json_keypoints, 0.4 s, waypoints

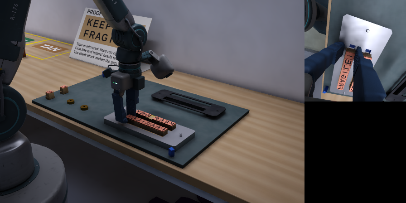R 429 -42 43, -1 0 -100, 100 4 -1, 28. Base. Camera -260 -699 523, 70 58 -41, 64 -77 1
{"arm": {"points": [429.5, -41.9, 163.5, 404.7, -42.9, 43.7, 452.5, -40.9, 43.3]}, "base": [0.0, 0.0, 0.000]}

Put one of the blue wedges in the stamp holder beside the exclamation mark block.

{"arm": {"points": [430.9, -41.5, 164.3, 406.2, -42.5, 44.5, 454.1, -40.4, 44.1]}}
